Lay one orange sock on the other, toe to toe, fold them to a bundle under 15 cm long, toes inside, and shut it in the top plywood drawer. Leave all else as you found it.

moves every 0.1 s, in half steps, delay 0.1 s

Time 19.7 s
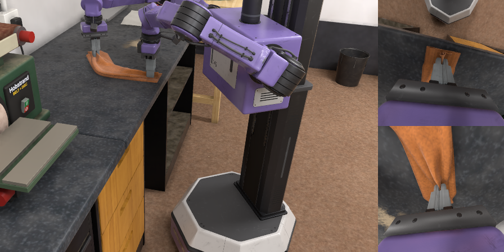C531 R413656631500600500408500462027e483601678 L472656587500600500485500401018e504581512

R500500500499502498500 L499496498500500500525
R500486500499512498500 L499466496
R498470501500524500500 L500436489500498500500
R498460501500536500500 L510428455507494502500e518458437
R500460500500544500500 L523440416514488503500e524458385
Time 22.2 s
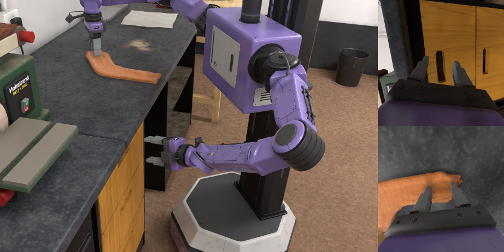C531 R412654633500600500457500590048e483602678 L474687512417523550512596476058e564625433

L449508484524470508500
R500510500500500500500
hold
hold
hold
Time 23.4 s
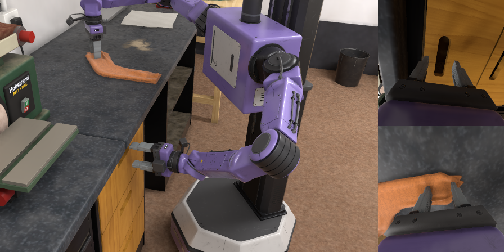C531 R412656633500600500457500590048e483602678 L463689508406510533510599496058e554632436

R500510500500500500490 L494502502500500500460
R500510500500500500490 L491502504500500500460
R500510500500500500490 L487502505500500500460
R499510503500500500490 L485502506500500500475
R499508503500500500490 L484502504
R501504502501500497490 L486502503
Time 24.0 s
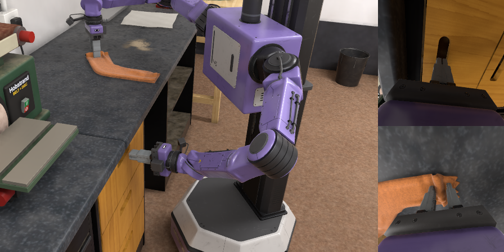C531 R412656632499600500457500590021e483602678 L461689509406510533509599496000e551633437

R503488497501500497490 L486502503
R506468489502498499490 L485500506
R510446475500498500494 L480500508
R517430461e492484490 L476502509
R523434444500496500500 L471504509
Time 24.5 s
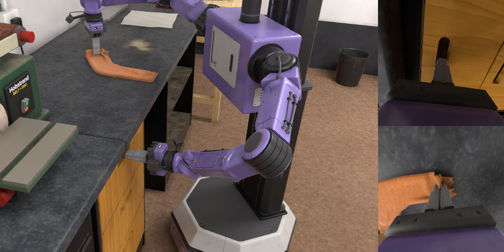C531 R413652631500600500457500590006e483601677 L458689510406510533510599496000e549633437

R531448430 L469504510
R535472420500494500500 L468502510
R538496415 L470502512
R536518417499496498500 L480502508
R533532425499496498500 L489502504
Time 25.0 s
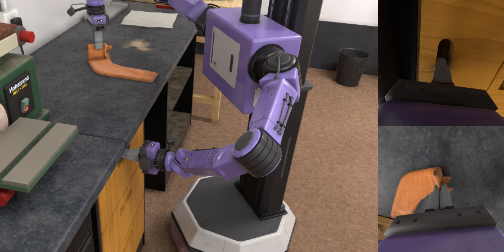C531 R420643615500600500454499589006e479596673 L452690512406510533509599496000e543635440

R527540436
R523542448498496501500
R517530466498498501500
R508516482
hold
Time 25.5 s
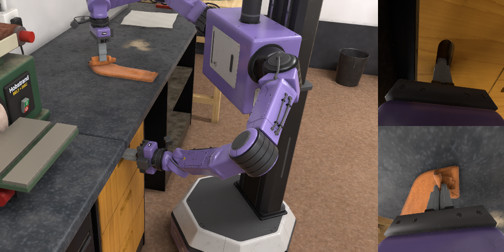C531 R425650604500600500452500588006e476596670 L451690513406510533510599496000e543635440

hold
R500500500
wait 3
L502500499
L504500499
hold
hold
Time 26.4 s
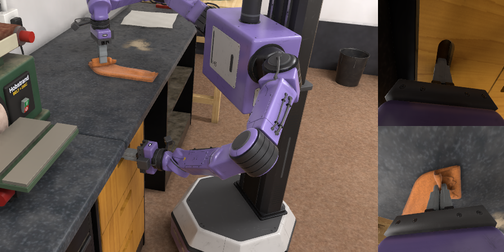C531 R425651604500600500452500588006e476596670 L451690513406510533510599496000e543635440

hold
R500500500500500500540 L500502500500500500530
R500496500500500500540 L502500499
R500486500500500500540 L502498499
R502472499 L506498498
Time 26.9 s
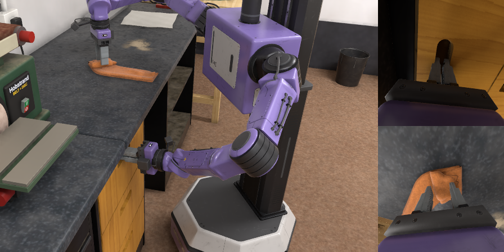C531 R425650604500600500452500588052e476596670 L451691513406510533510599497010e543635440

R504460499500498500500 L514498497
R509452496500496500500 L530496495
R521452494500488500500 L558498490
R536456488500480500500 L588498483e570494477
R557468480500466500500 L618498478e596488471
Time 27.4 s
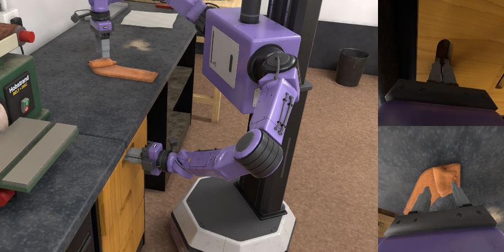C531 R427642603500600500448500585052e477593670 L458691511406510533510599497010e548634438

R575482473500456500500 L640498473e614482473
R592494466500448500500 L654498470e625476479
R600504465500442500500 L658498471
R604508464500440500500 L660498470
R604510464500438500500 L660498470
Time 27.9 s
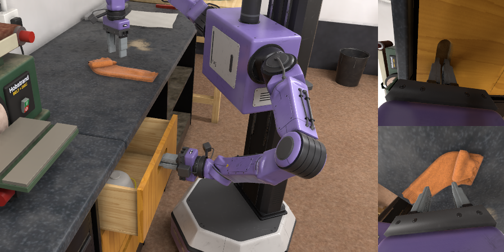C531 R442640597500600500424500565052e479593672 L486690506406509534509600497010e568631434

R596518465500440500500 L654498470
R585528469499444498500 L646498473
R566548476499450498500 L630498475
R547564484499458498500 L614498479
R527568492499472498500 L584498484
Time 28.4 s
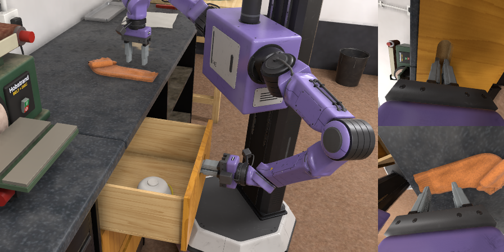C531 R460647590500600500404500527052e478594672 L518690499406509534509600498010e597619437

R512560498 L558498490
R504546500
R503534501 L510500498
hold
R501510502
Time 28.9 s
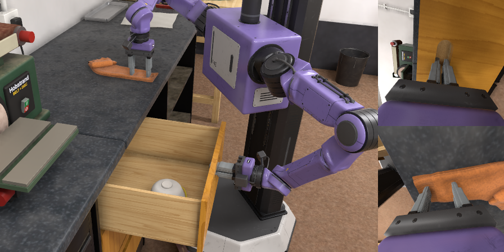C531 R462656589500600500402500521052e477596672 L525690498406509534509600498010e601616439

hold
hold
hold
hold
hold
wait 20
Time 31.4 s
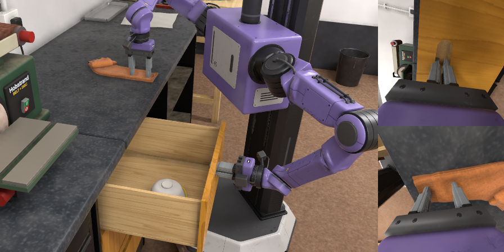C531 R462656589501600500402501521052e477596672 L525690498406508534508600498010e601616439

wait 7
R501510502501500502490
R501512502501500502490
R501510502501500502490
R499510503500500500490
R499508503500500500490
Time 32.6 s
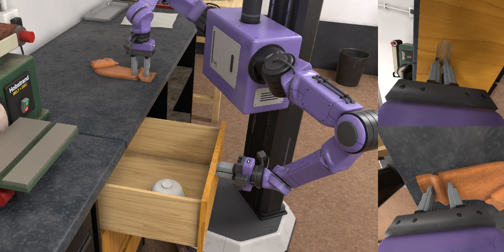C531 R462656589500600500402500520033e477596672 L525690498406508534508600498010e600616439

R497504503500502500490
R491486505500504500490
R481464512498510501490
R465438520499518503492
R451420530501528502493
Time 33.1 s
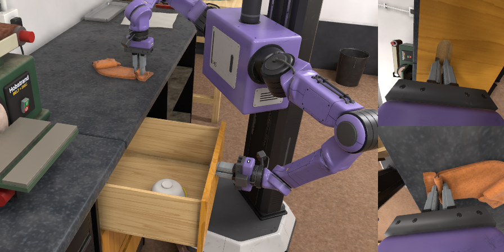C531 R460653590501600500403501523008e478596672 L525690498406508534508600498010e601616439

R437414537501536502500
R425420544500542500500
R415434551500548500500
R409452553500552500500
R409482553502552499500
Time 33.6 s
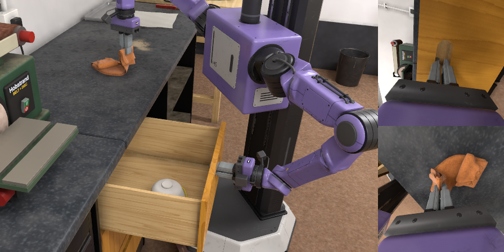C531 R446637598500600499413500549007e481594674 L525690498406508534508600498010e600616439

R413508551502550499500
R423536545502544499500
R434552541501536502500
R450564530501528502500
R462564523501522502500
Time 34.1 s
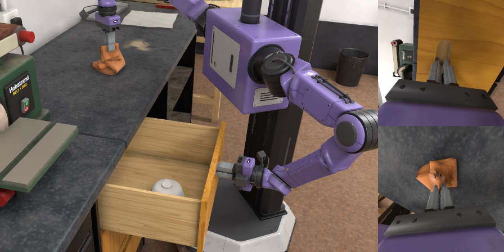C531 R429642608501600499434501575007e481596674 L525690498406508534508600498010e600616439

R478548515
R488526509
hold
hold
R500502500
hold
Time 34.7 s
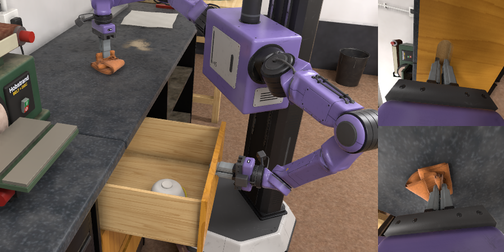C531 R426648610500600500438500578007e480598674 L525690498406508533508600498010e600616439

hold
hold
hold
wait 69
R495496504
R491492505
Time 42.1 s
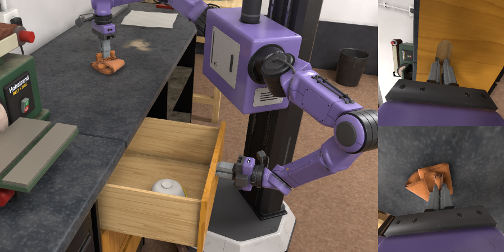C531 R426648610500600500438500578007e480598674 L525690498406508533508600498011e600616439

R488496507
R490504506
hold
hold
hold
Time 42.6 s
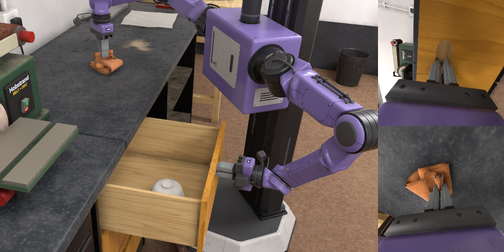C531 R424648611500600500438500578007e480597674 L525690498406508533508600498011e600616439

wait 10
R500500500500502500529
R500496500500500500500
R500478500500496500500
R500456500500486500500
R500438500500468500500
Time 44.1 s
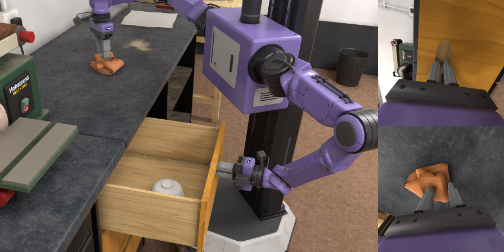C531 R424645611500600500436500577036e480596674 L525690498406508533508600498011e600616439

R502430499500448500500e500480494
R505442496500422500500
R507458495500402500500
R508476493500388500500
R508486493500382500500
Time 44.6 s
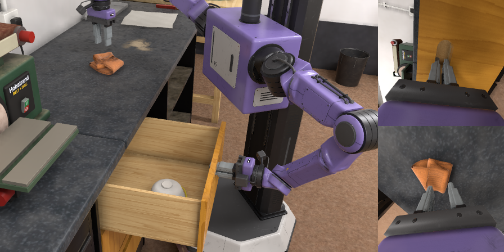C531 R425635610500600500409500541036e480593673 L525690498406508533508600498010e600616439

R509490490500378500500
R509492490500378500500
R509492490500382500500
R508492493500392500500
R505494496500420500500
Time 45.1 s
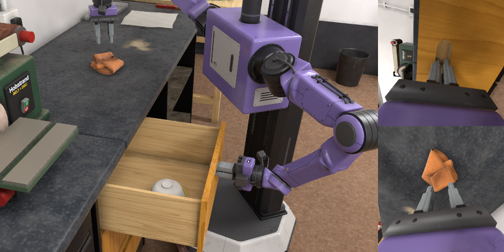C531 R427633608500600500413500451036e480590672 L525690498406508533508600498010e600616439

R504496499500450500500
R502498499500476500500
hold
hold
hold
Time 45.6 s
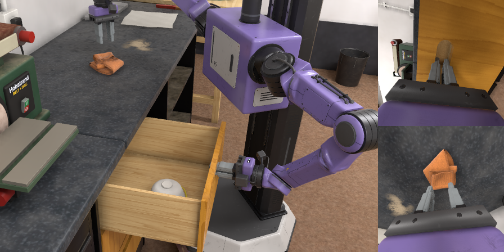C531 R428632608500600500426500433036e481589672 L525690498406508533508600498011e600616439

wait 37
R496516501500500500540
R494530500500500500540
R490542502500500500540
R490548502500500500525
R494564502
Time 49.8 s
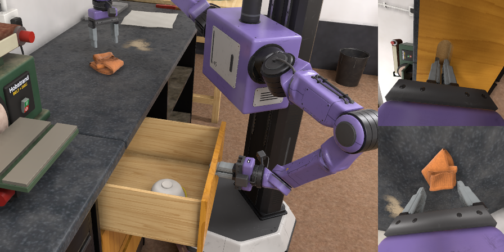C531 R426637608500600500426500433092e480591672 L525690498406508533508600498011e600616439

R496582501
R498588501
R500582500
R502564499
R502546499
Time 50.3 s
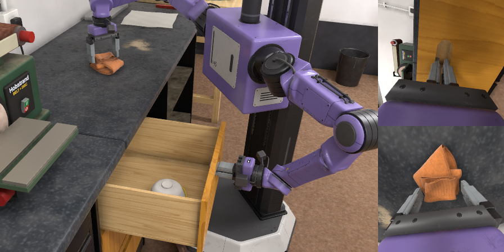C531 R426651608500600500426500433094e479595673 L525690498406508533508600498011e600616439

R501526502
hold
hold
hold
hold
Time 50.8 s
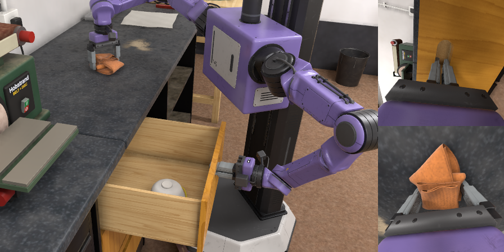C531 R426656608499600499426499433094e479597673 L525690498406508533508600498011e600616439

hold
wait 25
R501506502501500497460
R501508502501500497490
R501508502501500497490
R501508502501500497490
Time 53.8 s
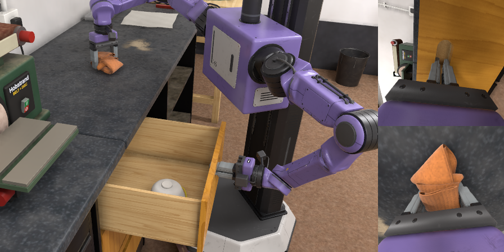C531 R426657608499600499426499433084e479597673 L525690498406508533508600498011e600616439

R501508502502500499490
R499506503500500500490
R499506503500500500490
R498504501500500500490
R498498501501500502490
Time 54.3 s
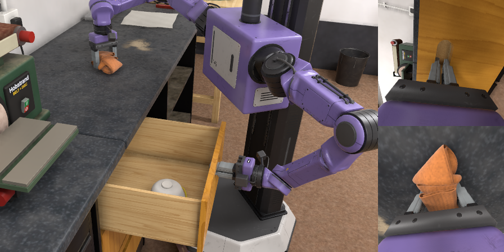C531 R426657608501600500426500433064e478596673 L525690498406508533508600498011e600616439

R498474501501500502490
R500444500499500503490
R509418490498500501490
R523410476500498500490
R542426449500496500490e493472483
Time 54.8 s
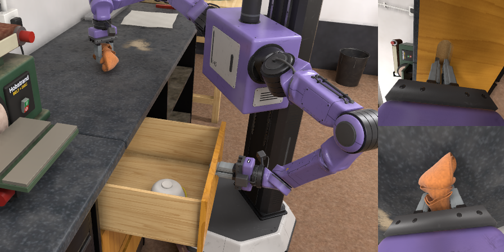C531 R426648607500600500426500433035e479593673 L525690498406508533508600498010e600616439

R563450426500492500490
R583474403500490500490
R595488392500488500490
R603496385500488500490
R604500382499486498490
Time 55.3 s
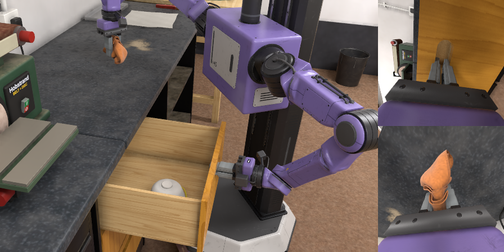C531 R441639590499600500430500429022e475587665 L525690498406508533508600498010e600616439

R604502382499486498490
R604502382497484499490
R604502382497484499490
R606502381497484499500
R605500379497484499500
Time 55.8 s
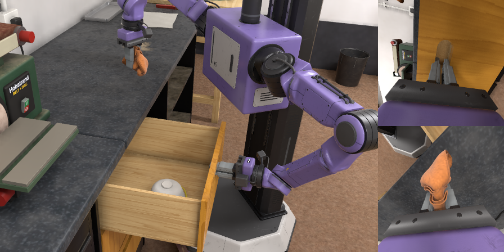C531 R462640566499600501437500422021e467578647 L525690498406508533508600498010e600616439

R605500379497484499500
R604500380497484497500
R604502382497484497500
R599502386497484499500
R592500395497486499500
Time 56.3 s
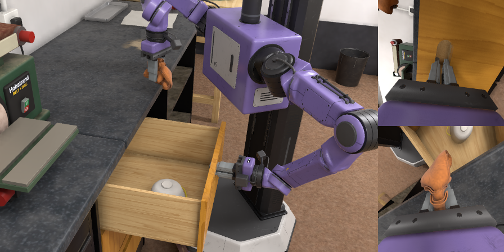C531 R481640544499600501445500417021e464574625 L525690498406509533508600498010e600616439

R568500422497488499500
R543500451
R519500478
hold
hold
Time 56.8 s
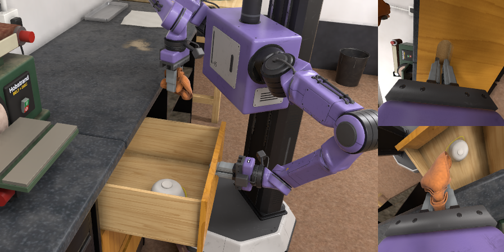C531 R494640529500600500450500413021e466573607 L525690498406509533508600498011e600616439

R502500499500498500500
hold
hold
hold
hold
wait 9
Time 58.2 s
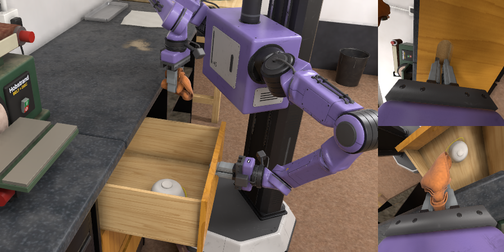C531 R494640529500600500451500413021e466573607 L525690498406508533508600498011e600616439

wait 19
R500508500500498500500
R511548496500496500500
R523594493500492500500
R531630490500490500500
R531644490
R523650493500494500500
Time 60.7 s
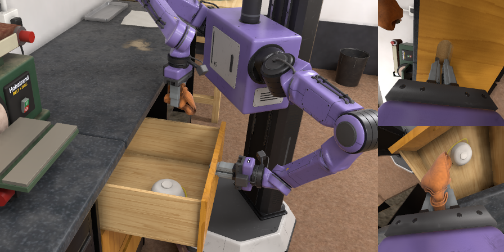C531 R498658527500600501454500411021e463580600 L525690498406508533508600498011e600616439

R516652496
R508652499497496499500
R504652500
R500654500
R500652500498498501500
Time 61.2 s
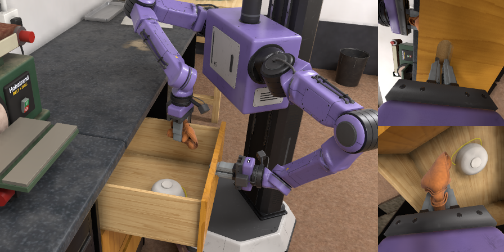C531 R500686526500600500456501410021e461592592 L525690498406509533509600498011e600616439

R500644500
R501632502
R501614502
R501592502
R498560501
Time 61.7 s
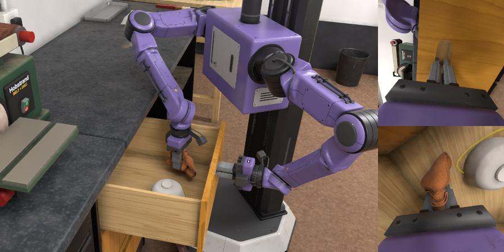C531 R500714526500600500456500410021e462609584 L525690498406509533509600498011e600616439

hold
hold
hold
hold
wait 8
R500500500500500500540
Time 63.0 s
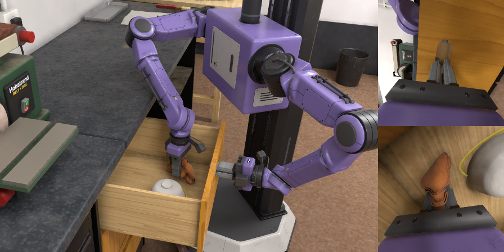C531 R500719526500600500456500410021e463614583 L525690498406508533508600498011e600616439

R500498500500500500540
R500498500500500500538
R500496500
R501492502
R501470502
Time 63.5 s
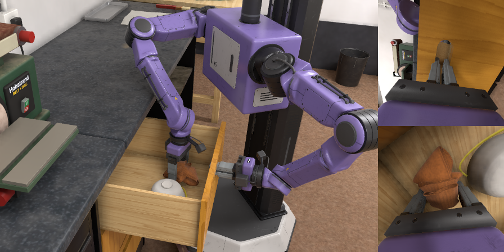C531 R500719526500600500456500410075e463614583 L525690498406508533508600498011e600616439

R500444500
R500414500
R500396500
R500380500
R500368500
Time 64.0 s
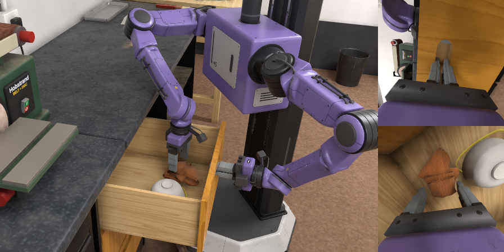C531 R500705526500600499456499410075e461603587 L525690498406508533508600498011e600616439

R500362500
R500360500
R500360500
R501360502
R501364502
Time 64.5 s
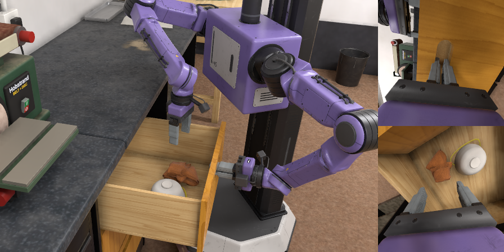C531 R500679526500600499456499410075e461591593 L525690498406508533508600498011e600616439

R501376502
R501408502
R500442500
hold
hold
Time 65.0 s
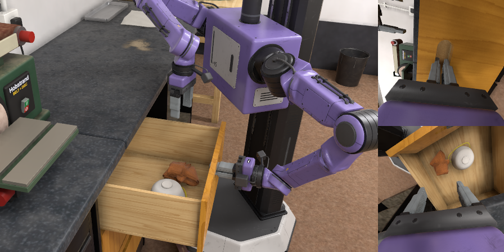C531 R500657526500600499456499410075e464580599 L525690498406508533508600498011e600616439

hold
R500498500
hold
hold
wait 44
L479498506
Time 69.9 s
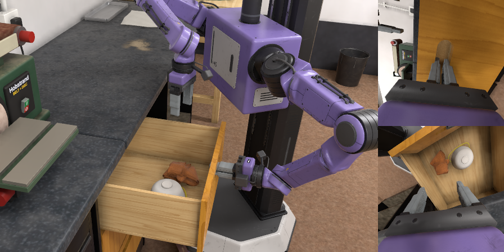C531 R500655526500600500456500410075e464580599 L525690498406508533508600498011e600616439

L455498511
L415500518
L387498523
L368498526
L365498527e400544481
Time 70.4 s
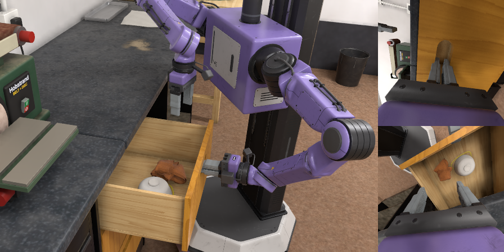C531 R500655526500600500456500410075e464579599 L511690501406509532509600498010e593621436

L363498528e397542489
L362498526e399536494
L362498526
L362498526
L362498526
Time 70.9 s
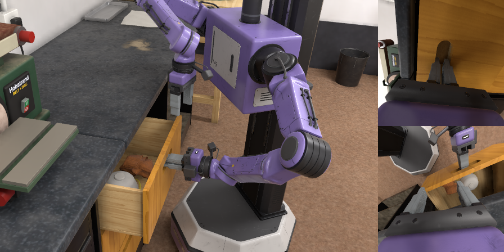C531 R500655526500600500456500410075e464579599 L481690507406509532509600498011e566632434

L364498525
L371498522
L385498519e417506524
L411498515e440506521
L437498509497502497500
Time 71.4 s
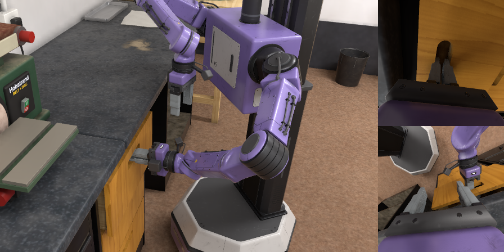C531 R500655526500600500456500410075e464579599 L458690512406509532509600498011e548635438

L461498504
L475498501
hold
hold
hold
